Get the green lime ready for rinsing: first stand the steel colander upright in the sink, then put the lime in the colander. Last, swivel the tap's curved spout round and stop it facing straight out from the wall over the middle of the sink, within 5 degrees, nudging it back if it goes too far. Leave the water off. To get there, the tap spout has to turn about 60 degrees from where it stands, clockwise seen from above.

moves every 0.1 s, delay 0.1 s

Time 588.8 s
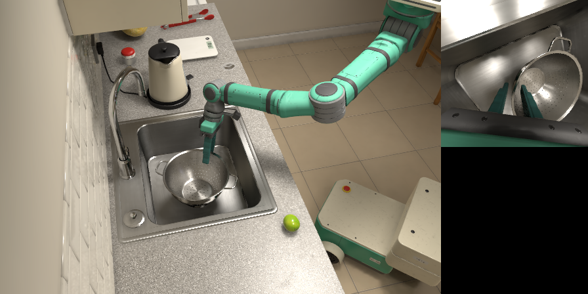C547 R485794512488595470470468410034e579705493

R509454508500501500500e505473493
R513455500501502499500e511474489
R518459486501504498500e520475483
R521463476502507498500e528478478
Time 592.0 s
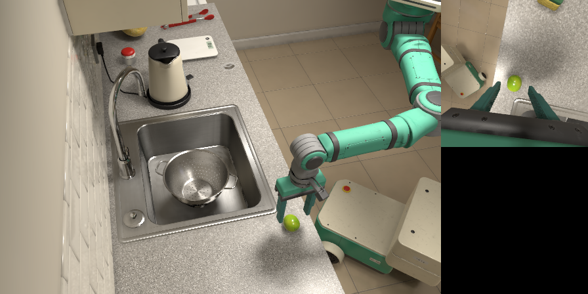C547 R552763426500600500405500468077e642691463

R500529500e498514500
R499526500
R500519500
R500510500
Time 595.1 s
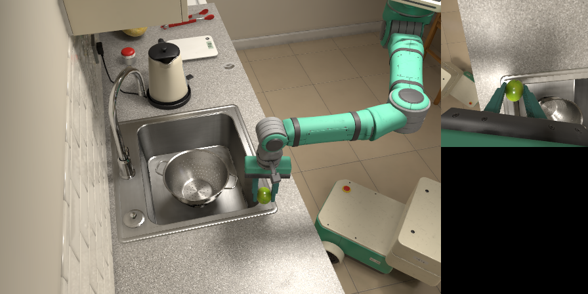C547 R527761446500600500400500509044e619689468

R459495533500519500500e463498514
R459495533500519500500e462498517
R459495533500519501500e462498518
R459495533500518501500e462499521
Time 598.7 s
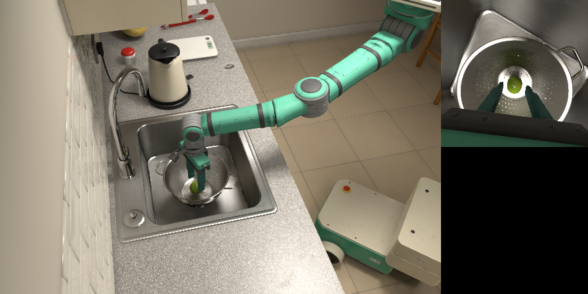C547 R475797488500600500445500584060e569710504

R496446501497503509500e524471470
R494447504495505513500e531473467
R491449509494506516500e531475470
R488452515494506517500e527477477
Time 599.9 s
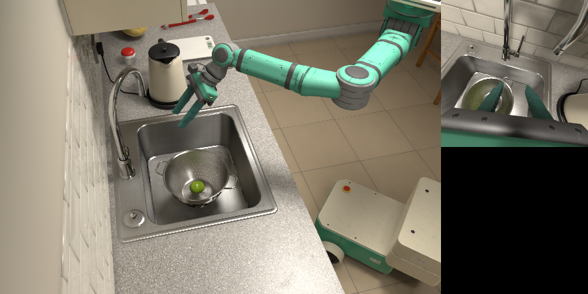C547 R460738511440578481467497594060e590683483

R473465531494506515500
R467467527495505513500e482495514
R461475517496503509500e477495519
R458484507
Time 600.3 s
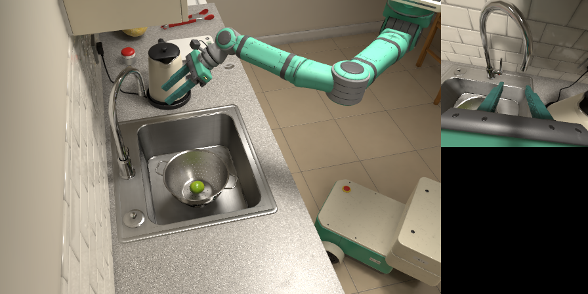C547 R448723524423561481476499597060e586681486

R461492499
R467497495500500501500
R474500493
R480500495
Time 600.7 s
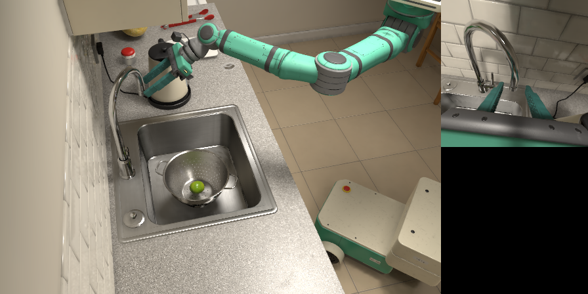C547 R432719524421558481477500597060e576681496

R489500497
R496500499
hold
R500500500
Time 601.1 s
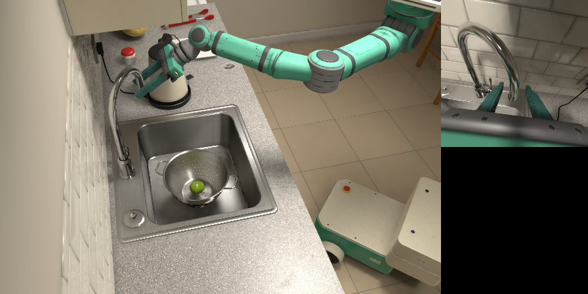C547 R426719523420557481477500597060e572682499

R500500500500500500461
hold
hold
hold
R501500501500500500497
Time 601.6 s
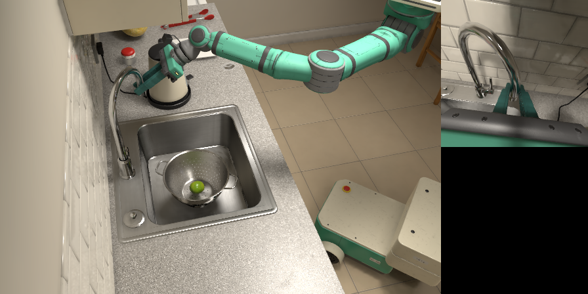C547 R426719523420557481477500597023e572682499

R505500500
R512500497
R520500493
R526500489
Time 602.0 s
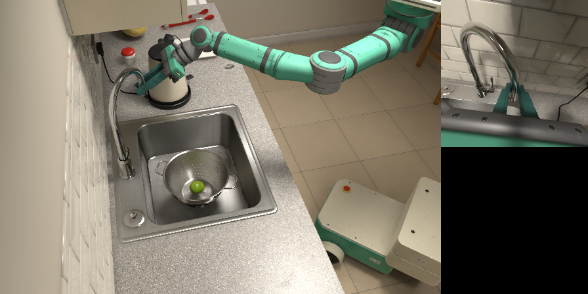C547 R429719522420557481477500597023e574682497

R529500485e525496477
R530500481e527495477
R529500477e528497478
R527500475e527498479
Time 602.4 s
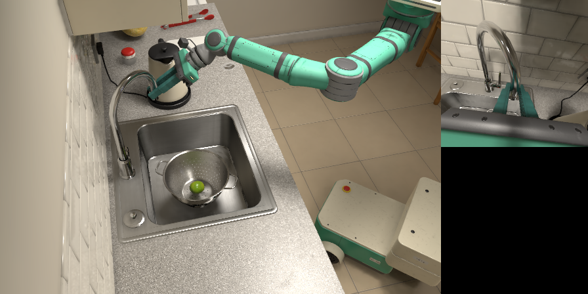C547 R442719515420557482478500597023e588681485

R524500472e527499481
R522500470e526499483
R519500468e525499484
R517500467e524500486
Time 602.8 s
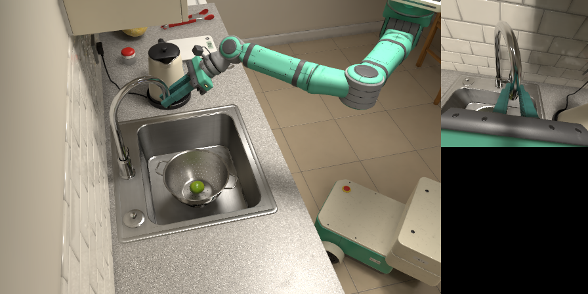C547 R452719504420557481477500597023e599680477

R514500467e521500488
R511500469500499500508e518500491
R507500475
R504500482
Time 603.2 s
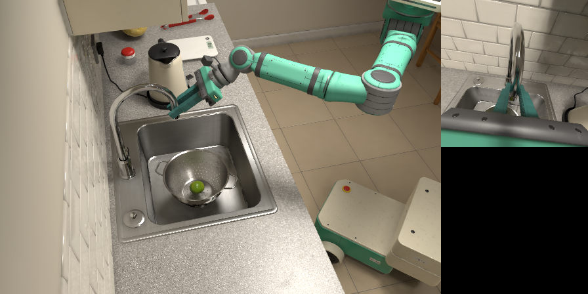C547 R458719492420557481477500597023e607681473

R501500491
hold
hold
hold
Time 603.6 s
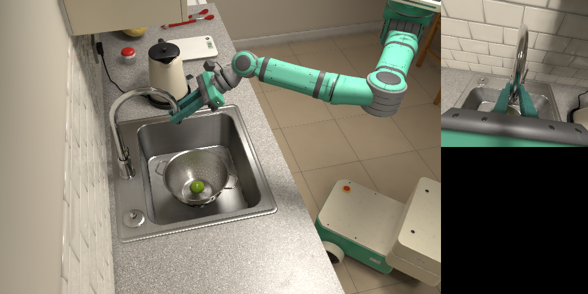C547 R459719488420557481477500597023e608681473

hold
hold
R500500500500500500537
hold
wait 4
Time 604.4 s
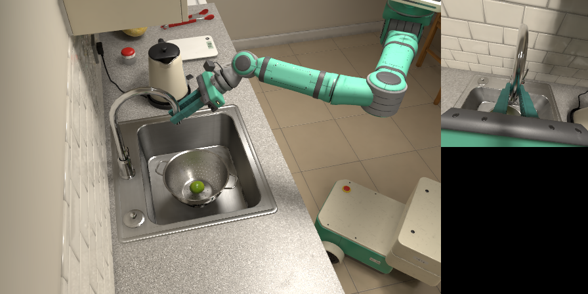C547 R459719488420557481477500597044e608681473

hold
hold
R503497501
R510493503
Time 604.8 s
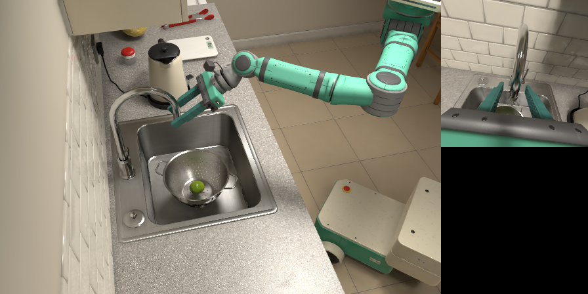C547 R459718489420557481477500597060e609680473

R521485505
R531477507
R537473509500500500540
R538473510500500499540
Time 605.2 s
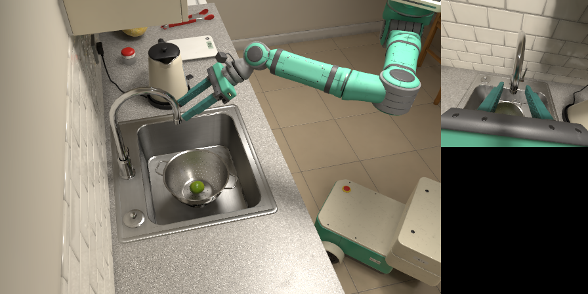C547 R469711491420557481477500597060e615677470

R533476508500500499540
R525482506501500500529
R515490504
R506495502
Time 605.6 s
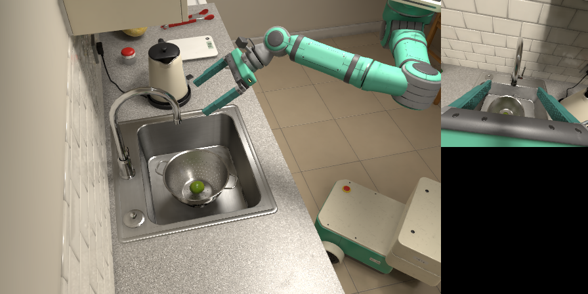C547 R483702494420557481476500597128e627670468

hold
hold
hold
hold
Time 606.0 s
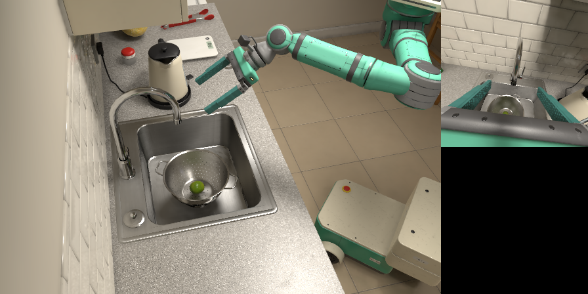C547 R483702494420557481476500597128e628669468

hold
hold
hold
hold
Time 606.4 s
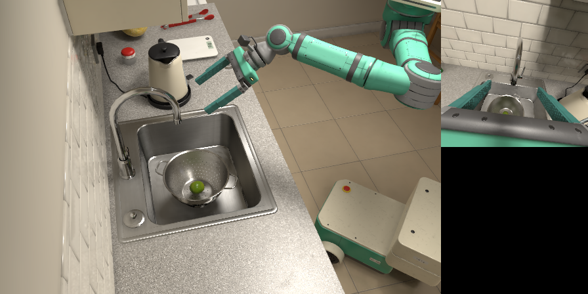C547 R483702494420557481477500597128e628669468

hold
hold
hold
hold
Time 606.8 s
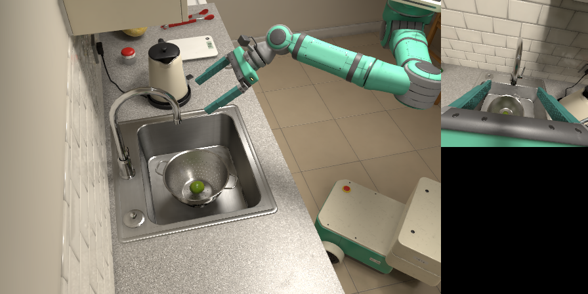C547 R483702494420557481477500597128e628669468

done
